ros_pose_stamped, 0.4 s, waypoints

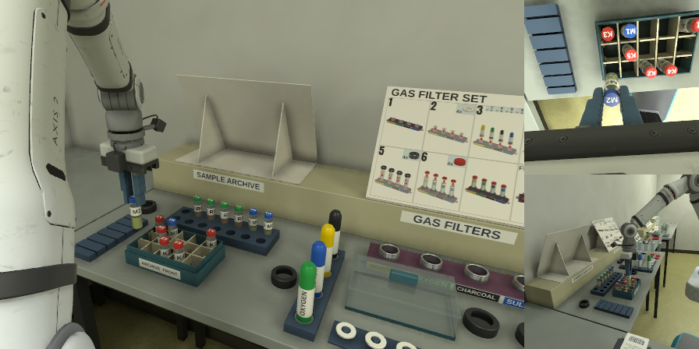R 417 382 158, 0 1 -100, 22 -98 0, 21. Camera 42 -227 486, 75 54 -37, 60 -80 3
pose: {position: {x: 0.4175, y: 0.3817, z: 0.1581}, orientation: {x: -0.994, y: -0.109, z: -0.002, w: 0.002}}
gripper: {position: 0.0210}

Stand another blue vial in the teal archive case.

pose: {position: {x: 0.4158, y: 0.3806, z: 0.1287}, orientation: {x: -0.994, y: -0.109, z: -0.001, w: 0.002}}
gripper: {position: 0.0000}
